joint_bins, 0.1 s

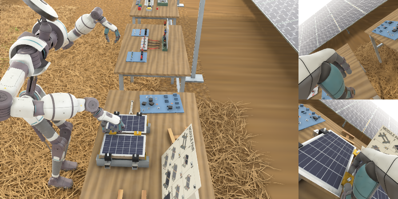R joints 111 90 -109 121 54 -45 46, 578 -463 110, 1 0 -100, 100 3 1, 19, tips 24 31 133, 25 86 135, 8 54 93. L joints 3 56 49 133 69 -96 14, 444 524 290, 0 1 -100, -100 0 0, 40, tips 21 -28 153, 33 -89 155, 9 -88 155. Torso joints 504. Base. Camera 807 -1739 1232, -1 83 -56, 100 3 2

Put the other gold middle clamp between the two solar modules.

129 129 130 129 130 126 127 48 128 128 128 128 128 128 128 128 128 128 128 128 128 128 128 128 85 128 128 128 128 128 128 128 128 128 128 128 128 128
